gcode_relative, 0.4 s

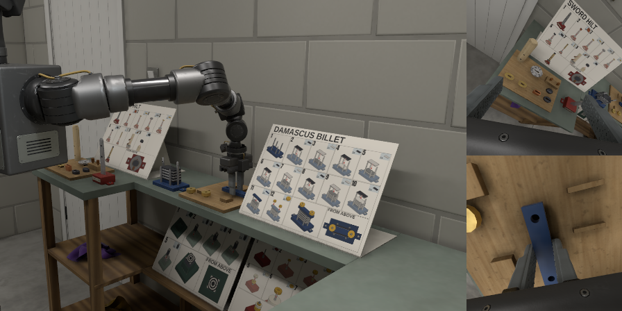R 589 -438 851, 0 -1 -100, 98 -22 0, 24. L 352 426 1175, 73 -23 -64, 2 -93 36, 110. Base. Camera -618 -1226 1306, 81 54 -23, 56 -83 1

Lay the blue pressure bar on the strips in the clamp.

T1 G91 G1 X-2.1 Y34.9 Z49.9 A0.0 B0.0 C0.0 S0.1
